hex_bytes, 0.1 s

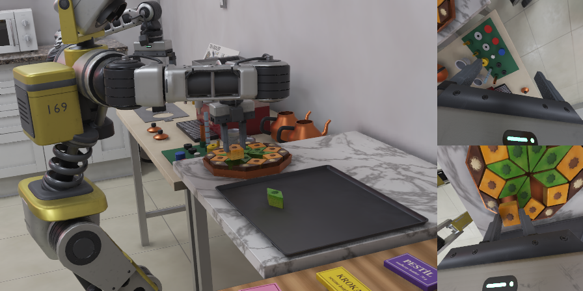R 11 449 1475, 0 100 0, 95 0 31, 36. L -217 308 1781, 0 100 0, -92 0 40, 110. Base. Camera 528, -2 29 96, 100 7 0

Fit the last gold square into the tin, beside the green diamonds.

8067FB801800800800B02800800800800800800000800800800
